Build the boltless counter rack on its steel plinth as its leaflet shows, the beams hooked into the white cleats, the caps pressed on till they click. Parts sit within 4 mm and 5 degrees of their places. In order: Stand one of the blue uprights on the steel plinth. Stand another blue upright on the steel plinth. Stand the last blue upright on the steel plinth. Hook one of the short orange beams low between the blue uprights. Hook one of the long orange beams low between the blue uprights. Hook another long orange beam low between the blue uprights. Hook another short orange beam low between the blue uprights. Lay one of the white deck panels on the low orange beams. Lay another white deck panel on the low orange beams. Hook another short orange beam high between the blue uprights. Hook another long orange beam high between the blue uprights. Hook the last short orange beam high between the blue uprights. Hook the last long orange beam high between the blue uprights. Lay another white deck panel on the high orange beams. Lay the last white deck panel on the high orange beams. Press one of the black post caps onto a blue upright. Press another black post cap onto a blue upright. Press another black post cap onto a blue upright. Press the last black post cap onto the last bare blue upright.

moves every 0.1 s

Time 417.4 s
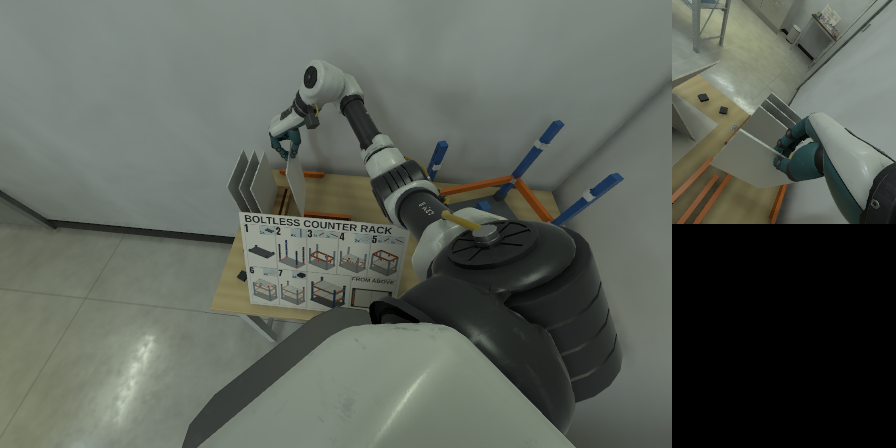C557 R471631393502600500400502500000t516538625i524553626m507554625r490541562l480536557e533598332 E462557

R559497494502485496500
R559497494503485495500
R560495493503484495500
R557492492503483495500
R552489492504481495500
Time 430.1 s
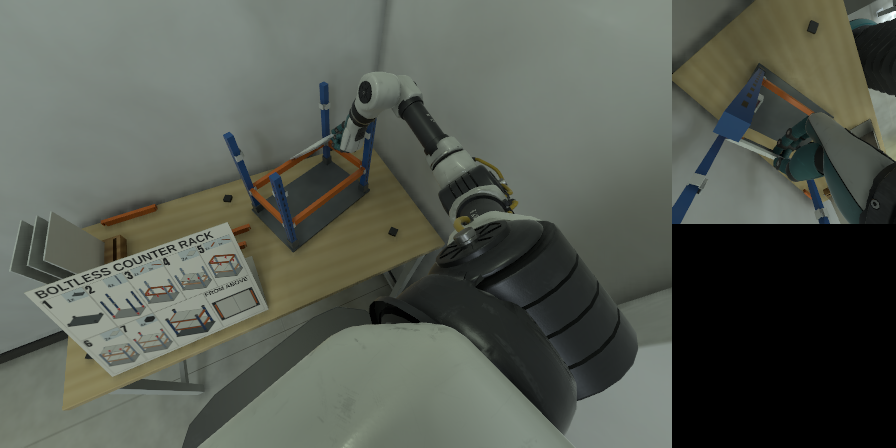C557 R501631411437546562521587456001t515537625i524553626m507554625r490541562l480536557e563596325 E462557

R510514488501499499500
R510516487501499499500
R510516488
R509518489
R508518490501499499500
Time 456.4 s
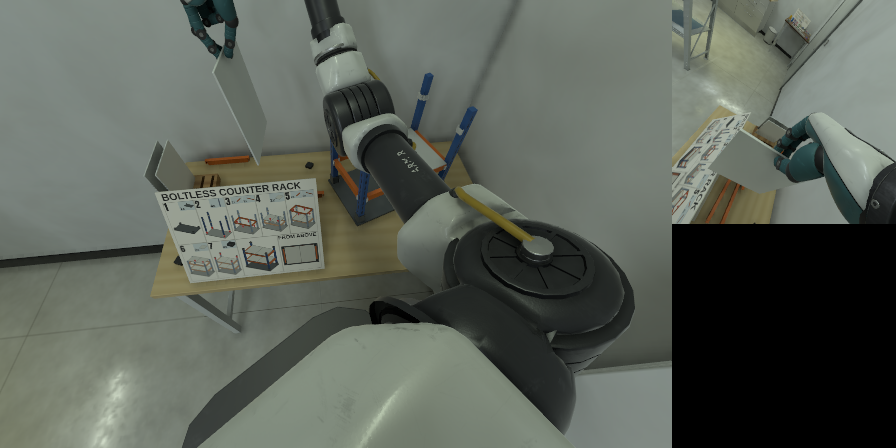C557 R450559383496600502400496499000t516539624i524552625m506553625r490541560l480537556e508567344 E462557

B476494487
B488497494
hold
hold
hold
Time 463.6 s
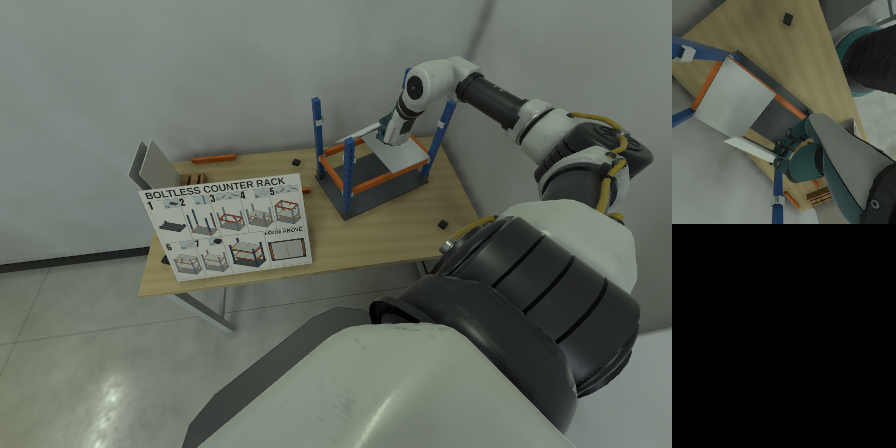C557 R534622411456547577519588457001t515537624i524552625m506553625r490541560l480537556e590570320 E462557

hold
R499498499
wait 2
R492505500499500503500
R485511500498500505500
R480516500497501507500
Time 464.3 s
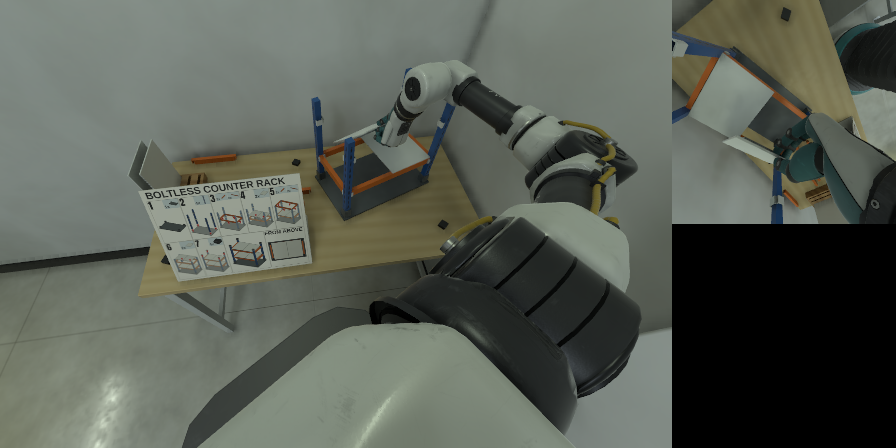C557 R531624411455547576517588455000t515537624i524552625m506553625r490541560l480537556e588575321 E462557

R481514500498501506500
R485511499
R490508498
R495504498
R498502498
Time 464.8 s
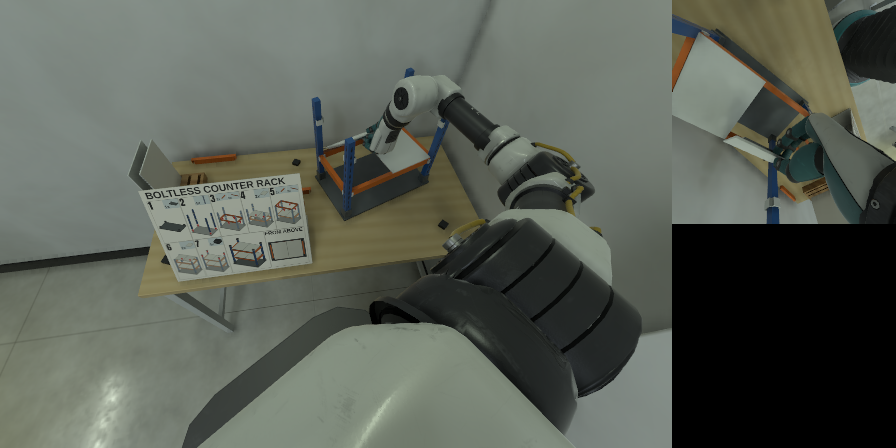C557 R525630411453546575512588453001t515537624i524552625m506553625r490541560l480537556e583584320 E462557

hold
hold
hold
hold
hold
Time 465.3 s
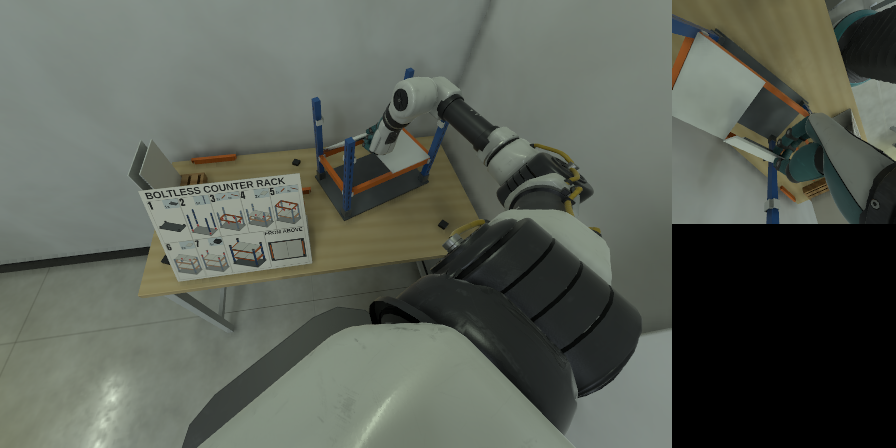C557 R525630411453546575512588453001t515537624i524552625m506553625r490541560l480537556e583584320 E462557

R498501498
R498505497500500501500
R499509495
R502511492
R504514489501499499500
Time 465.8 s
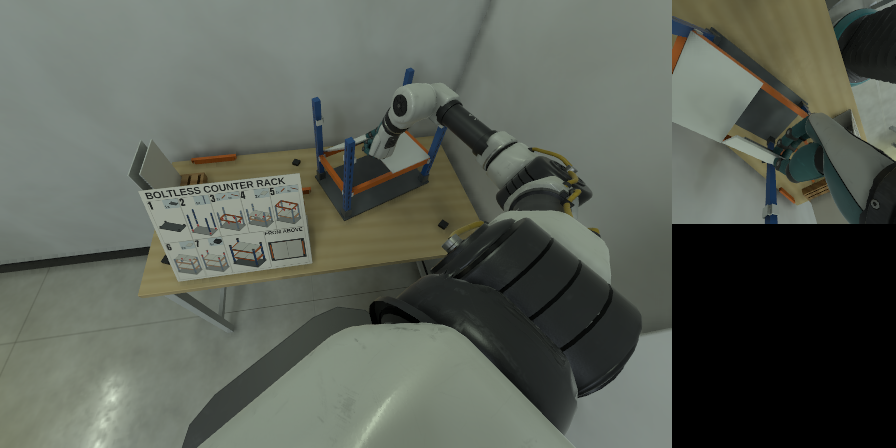C557 R525634410453546575511588453000t515537624i524552625m506553624r490541560l480537556e583585319 E462557

R506516487
R506518487
R506518487
R506520488500499499500
R505520489
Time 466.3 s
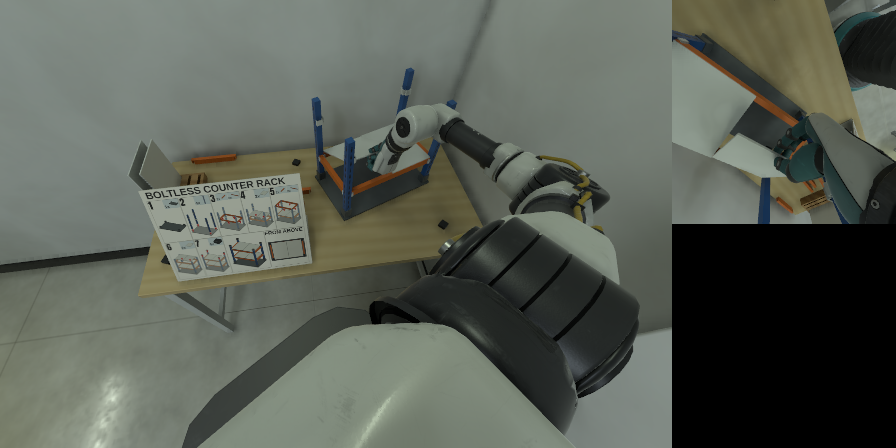C557 R528643404453546575513588454000t515538624i524552625m506553625r490541560l480537556e587585316 E462557

R504521490500500499500m499493497
R503521490
R502519491500501499500
R501517493
R500510496
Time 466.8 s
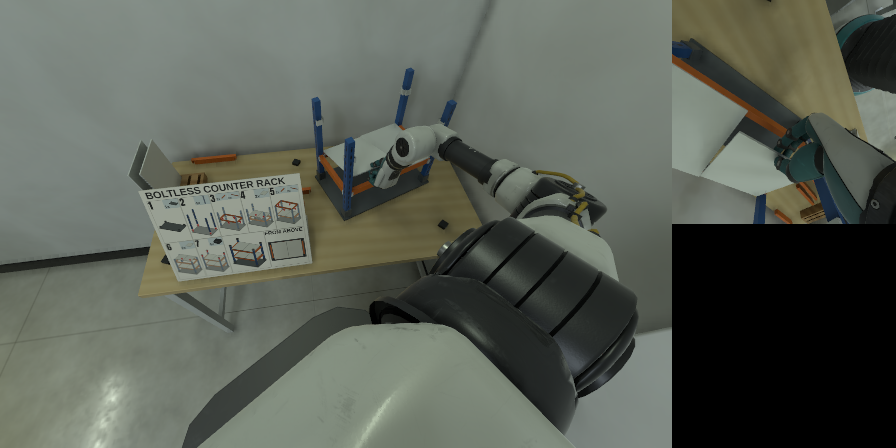C557 R530653401453547575514588454000t515539624i524552625m505554625r490541560l480537556e587589312 E462557

R499505497500500499500
hold
hold
R499498499
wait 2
Rt499489500i500505501m501505500
Rt498486501
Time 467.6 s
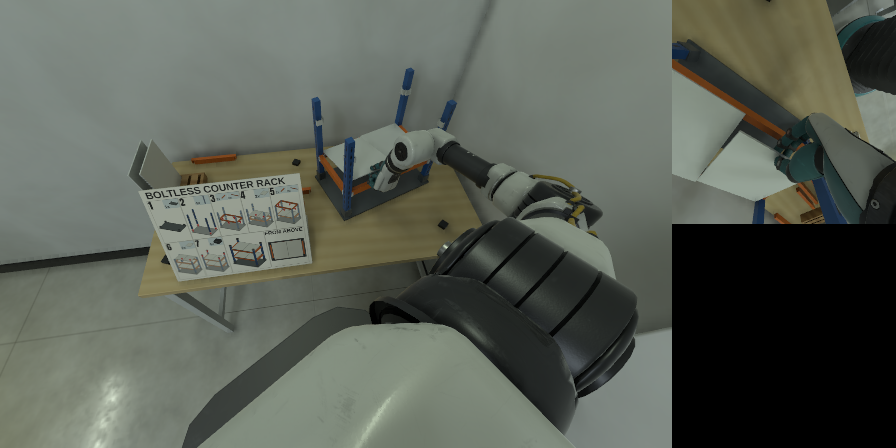C557 R530655400454547575515588454001t515538623i524553625m505555626r490541560l480537556e587590312 E462557

Rt499482502i499505501m501505500
Rt498482500i500505500m501505499
Rt497484499i500505500m501505499
Ri502505500m501505499
Rt499496499i504504500m500505499
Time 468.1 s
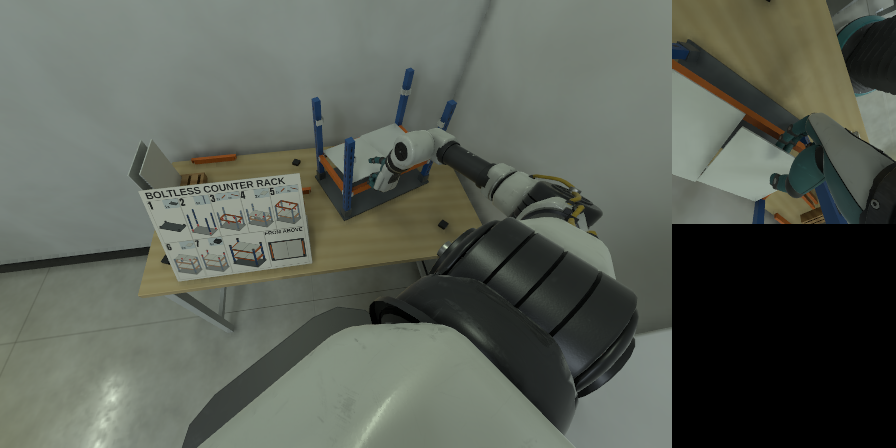C557 R530655400454547575515588454036t511513624i524563626m507565625r490541560l480537556e587590312 E462557

Ri504504500m499506500
Ri503501499m498507500
Ri500497498m498509501
Ri497491497m499509501
Rm501510501
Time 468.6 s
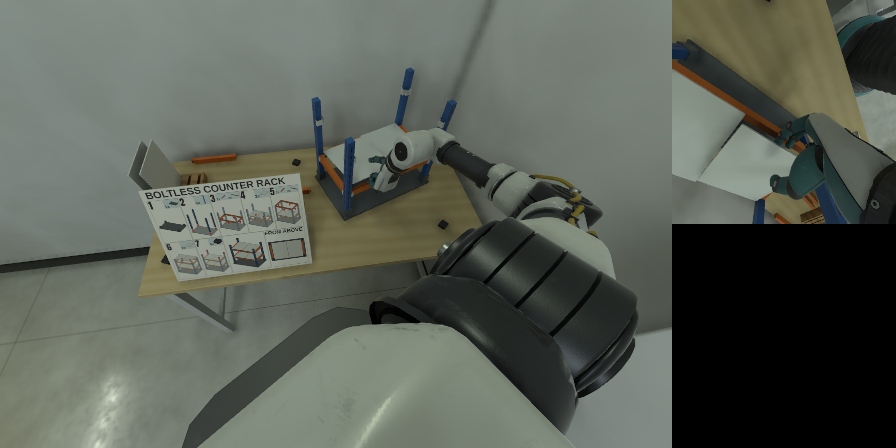C557 R530655400454547575515588454043t511512623i527564625m505577626r490541560l480537556e587590312 E462557

Ri497494499m502509500
Rm502509500
Rm501508500
hold
R498500500497500498500
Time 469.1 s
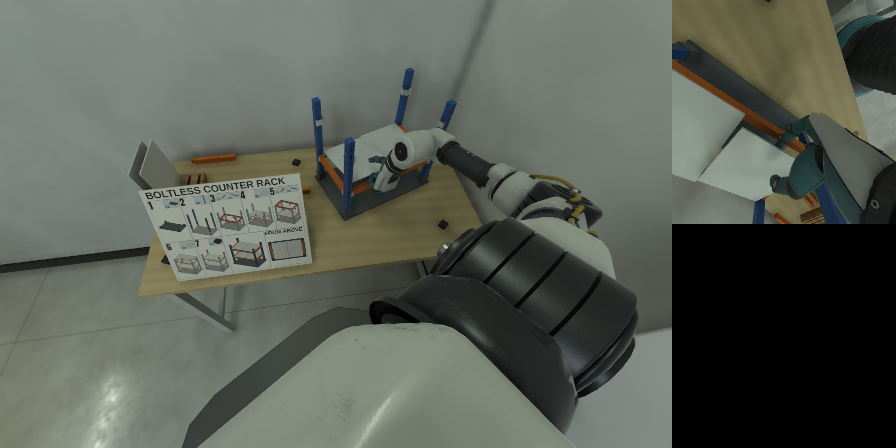C557 R530655400454547575515588454048t511512623i525559624m507590626r490541560l480537556e587590312 E462557

R498501500493500496500
R498502501489500494500
R499503502487500493500
R498504503486500492500
R497505503485501492500
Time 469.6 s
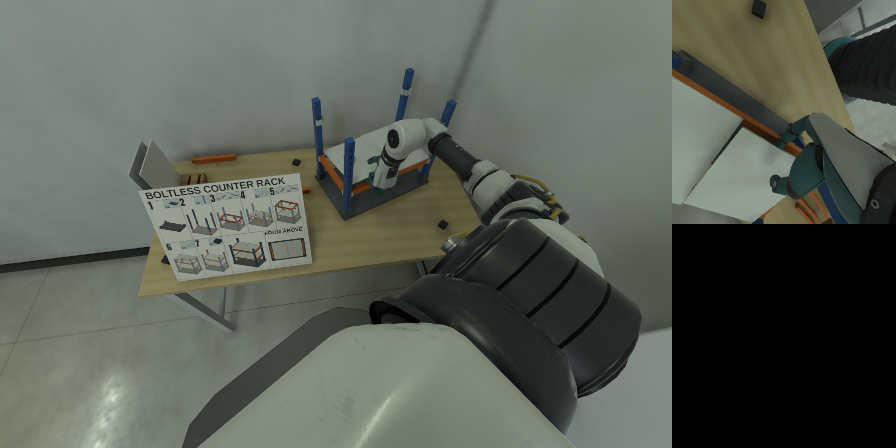C557 R530658401459563566522577440048t511512623i525559624m507591626r490541560l480537556e578596316 E462557

R497505502486500492500
R497504502486500492500
R498503501488500493500
R498502500490500494500
R499502498493500495500
